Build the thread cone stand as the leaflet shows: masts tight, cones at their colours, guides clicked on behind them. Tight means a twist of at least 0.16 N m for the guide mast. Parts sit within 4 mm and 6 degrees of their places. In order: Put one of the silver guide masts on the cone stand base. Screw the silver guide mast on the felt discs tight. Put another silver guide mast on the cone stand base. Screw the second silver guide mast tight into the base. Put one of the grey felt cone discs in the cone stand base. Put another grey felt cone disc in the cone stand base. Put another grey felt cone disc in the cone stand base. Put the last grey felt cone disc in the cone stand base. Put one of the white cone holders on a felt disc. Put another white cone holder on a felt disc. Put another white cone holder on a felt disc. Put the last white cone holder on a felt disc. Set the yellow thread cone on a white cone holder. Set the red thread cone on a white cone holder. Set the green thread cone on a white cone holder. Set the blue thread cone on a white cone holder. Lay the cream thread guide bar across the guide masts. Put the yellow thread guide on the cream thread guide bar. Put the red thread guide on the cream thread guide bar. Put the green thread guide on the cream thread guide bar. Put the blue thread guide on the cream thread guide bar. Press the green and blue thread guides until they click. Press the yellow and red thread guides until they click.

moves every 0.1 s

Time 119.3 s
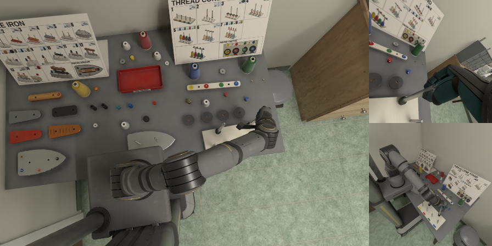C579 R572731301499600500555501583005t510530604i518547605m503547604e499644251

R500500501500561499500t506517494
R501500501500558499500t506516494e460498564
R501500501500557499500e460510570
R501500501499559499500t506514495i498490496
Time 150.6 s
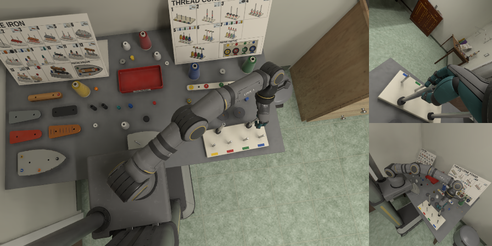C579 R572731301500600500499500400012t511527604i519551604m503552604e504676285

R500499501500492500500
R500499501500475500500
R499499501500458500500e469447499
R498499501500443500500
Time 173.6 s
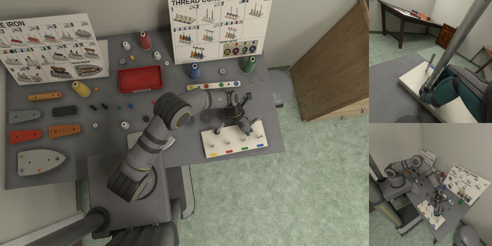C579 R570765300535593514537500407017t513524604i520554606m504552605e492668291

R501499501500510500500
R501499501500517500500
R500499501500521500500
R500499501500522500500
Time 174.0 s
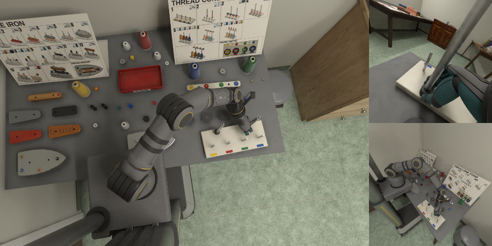C579 R570765300536593508520500402016t510524604i522553605m504553605e494671292

R500499501500523500500
R500500501500523499500t508529488m500488495
R500500501500523499500
R500500500500519500500t512528488i495480491
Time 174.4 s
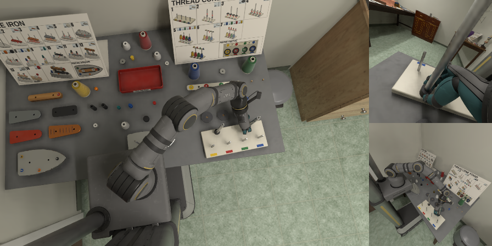C579 R570765301538593499496500400014t507525603i522552605m504553605e497678292

R500500500500513500500
Ri493480490m500488494
Rt514528488i490481490m500487494
hold
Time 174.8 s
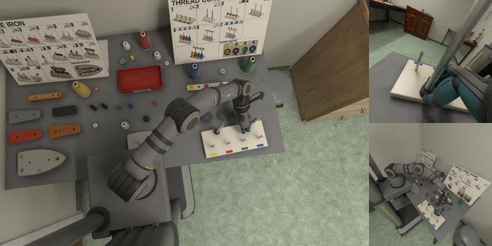C579 R570765301537593496488501401015t507525603i517554605m502552605e499681291

Rt516528487i498478490m502488494
R500500500500500500500t515529487i502480492m502490496
hold
R503499500
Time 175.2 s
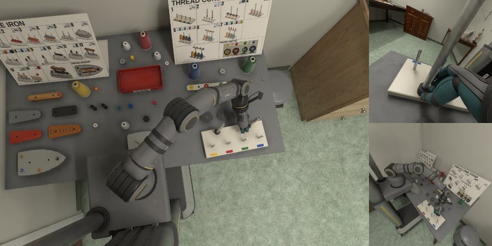C579 R569765301537593496488500401012t514525604i519554605m504546603e498681292

Ri498478490m500496497
Ri497476489m500499499
Rt508527487m500499499
hold
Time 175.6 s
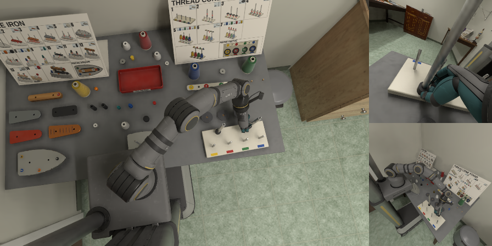C579 R570765301537593496487500401010t514526603i516554605m504543601e499681292

Rt508526488i500477490
Rt505518493i501485495m500499500
Rt501504499i502497499m500500501
Rt500499500i502502501m500502501
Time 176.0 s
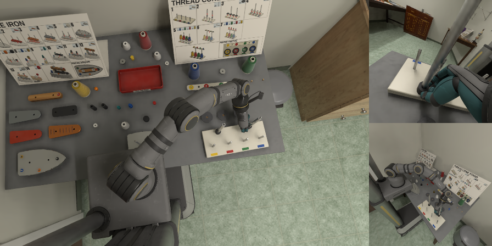C579 R569765301537593496488500401011t514525604i515555605m504543602e499681292

Rt500498500i501502500m500503500
Rt501498500i501502500m500503500
Rt501498500i501502500m500504501
Rt500494500i501507500m500512502
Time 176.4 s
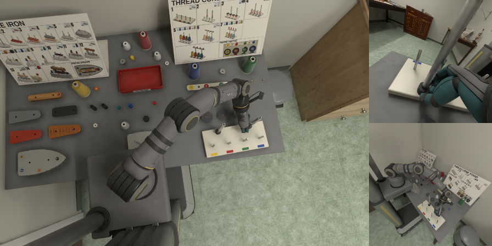C579 R570765301537593496488501401016t514523604i516558605m504545601e499681292

Rt499489500i501511500m500518503
Rt499491501i501508500m500520504
Rt499495501i501502500m500514503
Ri501499500m500506501
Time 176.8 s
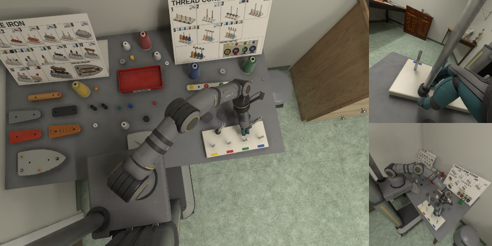C579 R570765300537593496487501401039t513513604i517566605m504564605e499681291

Rm500501500
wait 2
R501499499500493500500
R502499498500486500500
R502499498500480500500
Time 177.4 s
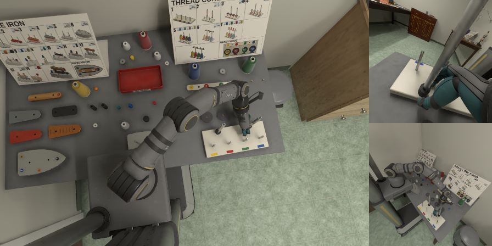C579 R571765300537593499496500400039t513513605i517565605m504565605e498679292

R502499498500478500500
R501499498500477500500
R501499498500477500500
R501500498500477500500
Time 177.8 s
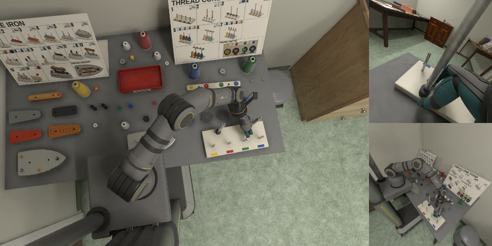C579 R571765300536593508521500402039t513513605i517565605m504565605e494672292

R501500498500479500500
R501500499500485500500
hold
hold
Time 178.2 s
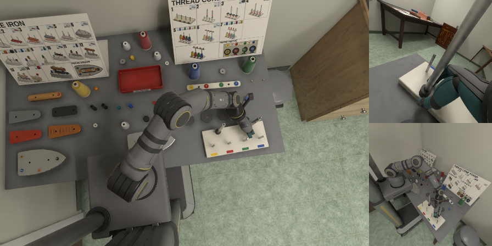C579 R571765300534593514537500407039t513513605i517565605m504565605e492669292

Rt500503500i500497500m500498500
Rt500506500i500495500m500496500
Ri500495500
Rt500505500i500495500m500496501
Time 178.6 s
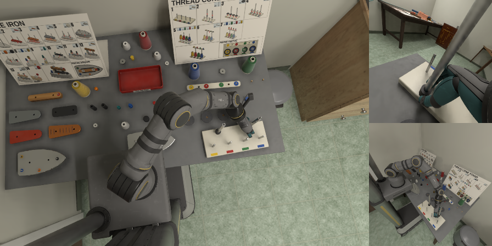C579 R572765300534593514537500407030t513518605i517560605m504562605e492669292

Rt500505500i500495500m500496501
Rt500505500i500495500m500495500
Rt500501500i500494500m500494500
Ri500494500m500494500
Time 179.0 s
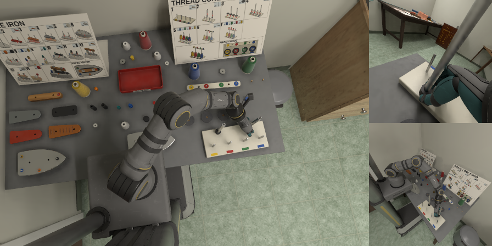C579 R571765300535593514537500407022t513521605i517555606m504556606e492669292

Ri500499500m500494500
Rm500494499
Rm500494499
Rt500509498i500493498m500498499
Rt501520494i500485495m500495497
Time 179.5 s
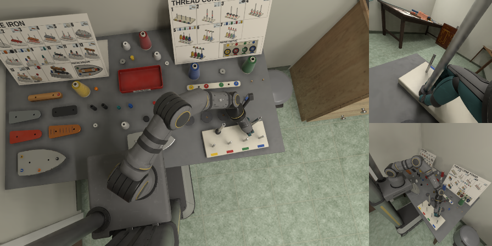C579 R572765299535593514537500407020t513520605i518554606m504551606e492669292

Rt502526491i499483494m500493496
hold
Rt502523492m500492497
hold
R499500500
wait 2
R499500500500507500500t502525491i500482493
R499500501500514500500t503528489i500480492m501491496
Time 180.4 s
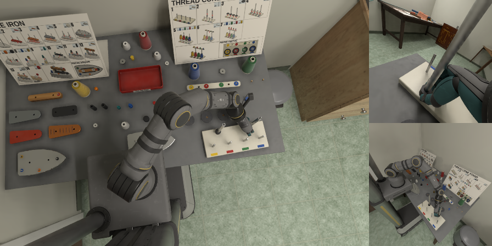C579 R572765300535593514536500407017t513522604i517553605m503551605e492669292

R499500501500520500500t503530487i500479491m501490495
R499500501500522500500t504532486i498478491m501489495
R500500501500522500500t504525491i496484494m500491496
R500500501500522500500t505526491i491485494
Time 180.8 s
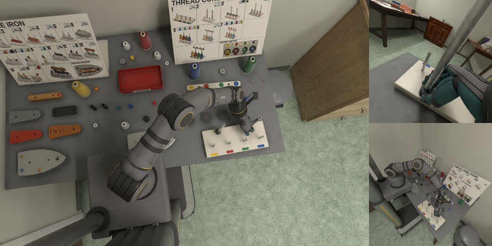C579 R571765300537593505514500401015t510523604i525550605m504552605e495674292

R500500501500523500500t507528489i492483492m500489495
R499501501500522500500t510531486i495479490m501488494
R498501500500516500500
R499501500t513531487
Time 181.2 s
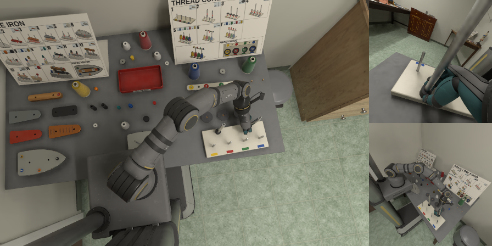C579 R571765300537593497491501400015t507524604i521552606m504552605e498681292

hold
hold
Rt514530486i495478489m500488494
hold
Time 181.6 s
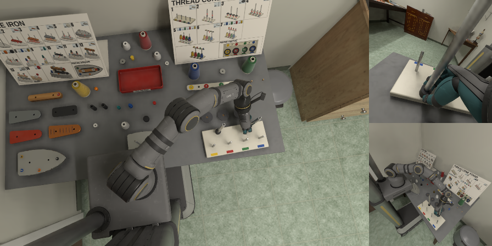C579 R571765300537593496488501401015t507524604i521551606m504552605e499682292

Rt508516495i497488495m500494497
Rt500501500i502499500m501500500
Rt500499500i501501500m501501500
Rt500499500i501502500m501502500
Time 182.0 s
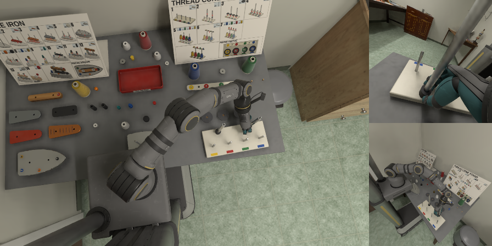C579 R571765300537593496488501401018t506522604i521553606m504552605e499682292

Rt501499500i500502500m500503500
R500500500t501498500i501503500m500504500
Rt503493500i499509500m500509500
Rt505489500i498511499m500510500
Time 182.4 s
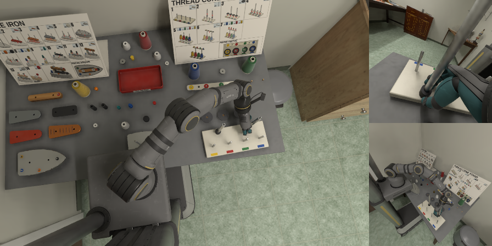C579 R571765300537593496488500401029t508517604i521559606m504559605e499682292

Rt505492501i498508500
Rt503498501i497504500
hold
Rt501502500
hold
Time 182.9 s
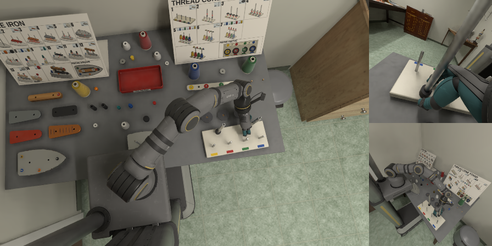C579 R571765300537593496488500401039t512513605i518565606m504565605e499682292

hold
R500500500500493500500
R500499499500486500500e494483500
R500499499500480500500
R499499499500478500500
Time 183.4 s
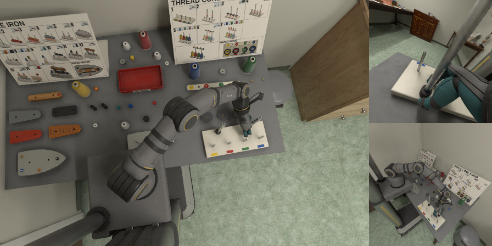C579 R572765300537593500499500400038t512514604i518565606m504565605e497678292

R499500499500478500500
R499500499500478500500
R500500499500477500500
R500499500500478500500
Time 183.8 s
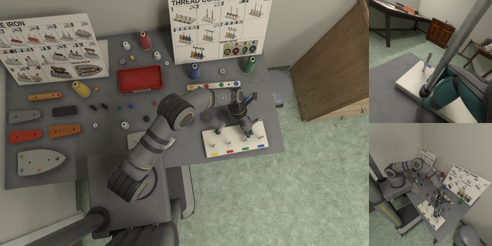C579 R572765300536593509524500403038t512514604i518565606m504564605e494672292

R500499499500484500500
hold
hold
Rt500503500i500497500m500497500
